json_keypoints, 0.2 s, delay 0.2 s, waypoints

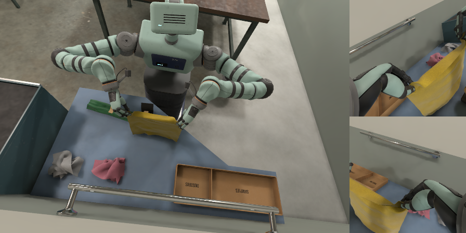R 518 -131 251, 8 51 -86, 100 0 9, 0, tips 13 36 105, 18 43 106, 4 42 106. L 520 94 237, 2 -35 -94, -98 18 -9, 0, tips 13 -35 103, 18 -47 105, 3 -47 104. Base. Camera 810 32 875, -44 5 -90, -11 99 11
{"right": {"points": [508.7, -191.4, 354.0, 507.9, -130.7, 250.0, 527.8, -130.8, 251.7], "thumb": [12.7, 35.9, 105.1], "index": [17.7, 42.8, 105.7], "middle": [3.7, 41.8, 106.1]}, "left": {"points": [517.0, 135.6, 348.9, 509.8, 95.4, 235.7, 529.4, 91.8, 237.4], "thumb": [13.5, -34.8, 103.3], "index": [18.1, -47.3, 104.9], "middle": [3.1, -46.7, 104.4]}, "base": [0.0, 0.0, 0.000]}

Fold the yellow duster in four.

{"right": {"points": [549.6, -194.8, 322.9, 549.3, -130.9, 220.8, 569.2, -131.2, 222.5], "thumb": [13.8, 52.1, 99.1], "index": [16.5, 31.7, 101.3], "middle": [4.0, 35.3, 102.8]}, "left": {"points": [557.9, 135.8, 319.2, 549.9, 95.4, 206.1, 569.5, 91.8, 207.8], "thumb": [14.6, -44.3, 99.7], "index": [17.4, -39.6, 101.9], "middle": [3.3, -44.5, 103.3]}, "base": [0.5, 0.8, 0.000]}
